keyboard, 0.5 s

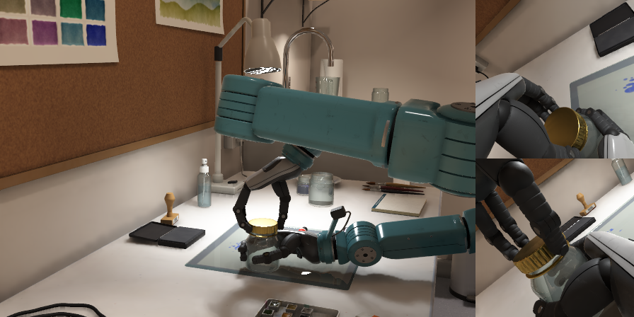R 30 387 1043, -85 20 -48, -49 0 87, 34, tips 16 21 123, 21 72 123, 4 68 124. L 53 326 1055, 0 100 1, 99 0 11, 50, tips 17 -13 124, 21 -79 125, 3 -76 126. Camera 424, 0 18 98, 100 -1 0

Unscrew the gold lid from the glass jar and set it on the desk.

R> x15 L> z14 thumb 0 12 -1 index 0 -12 0 middle 1 -11 0
